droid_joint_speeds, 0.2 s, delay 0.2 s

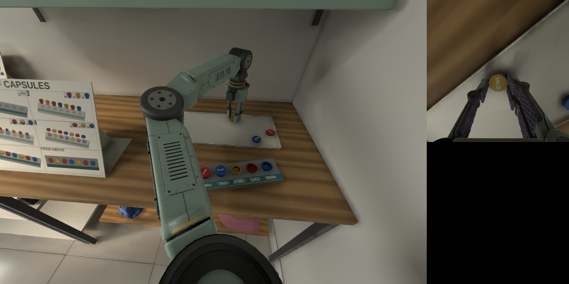R joints -33 108 93 69 73 94 2, 845 -22 828, 0 0 -100, -60 -80 0, 35. Torso joints 514. Base. Head 6 45. Camera 237 9 1247, 71 8 -70, 11 -99 0

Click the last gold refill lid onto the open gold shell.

[0.00, 0.03, -0.02, -0.01, -0.02, 0.03, 0.01, 1.00, 0.001, 0.000, 0.000, 0.00, 0.00, 0.00]
